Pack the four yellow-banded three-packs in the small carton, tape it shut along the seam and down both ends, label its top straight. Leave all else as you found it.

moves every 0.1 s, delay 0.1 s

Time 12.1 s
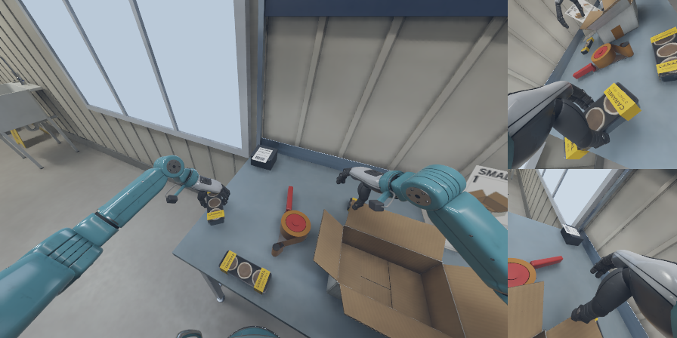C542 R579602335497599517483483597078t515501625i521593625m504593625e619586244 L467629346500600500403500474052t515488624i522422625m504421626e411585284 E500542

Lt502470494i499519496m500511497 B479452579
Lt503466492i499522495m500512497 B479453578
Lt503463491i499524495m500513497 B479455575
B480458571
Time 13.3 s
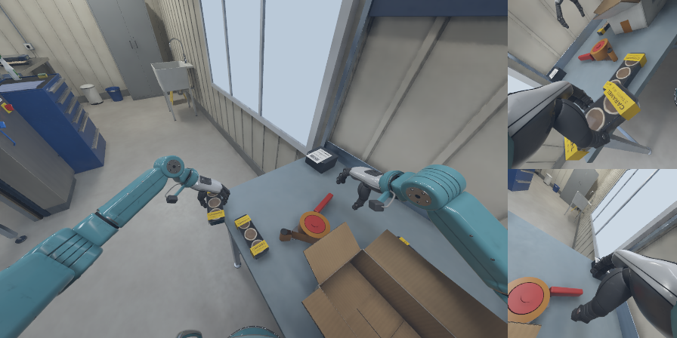C542 R579602335497599517483483597078t515501625i521593625m504593625e620586246 L467629346500600500403500474052t515488624i520422625m504421625e411585281 E500542

Li500520496
hold
hold
hold
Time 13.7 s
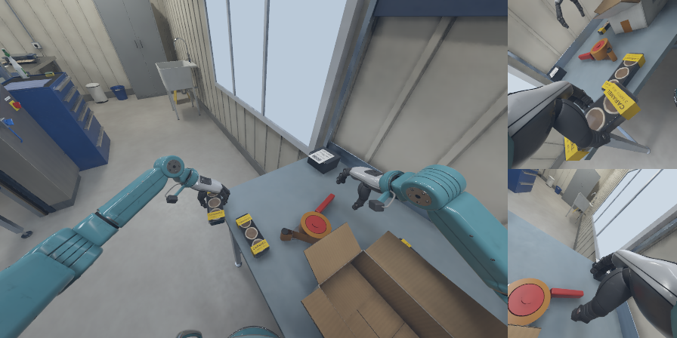C542 R579602335497599517483483597078t515501625i521593625m504593625e620586246 L467630346500600500403500474052t516488624i521422625m504421625e412585279 E500542

hold
hold
R508501495500492499500
R516502490501485497500
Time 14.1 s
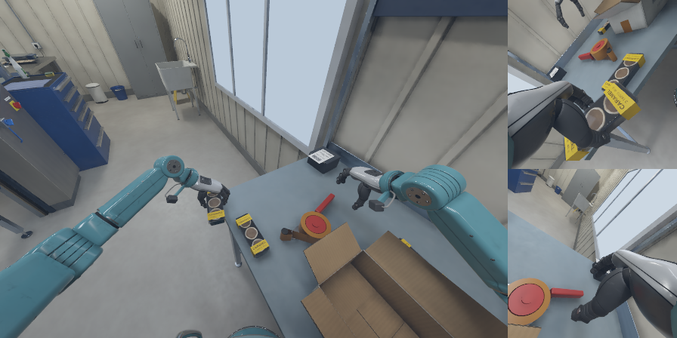C542 R579602335497599517482483597078t515501625i521593625m504593625e620586246 L467630346500600500403500474052t516488624i521422625m504421625e412585279 E500542

R521501487501482497500
R520501487501482497500
R520500487501482497500 Lt501467493
R521500487501481497500
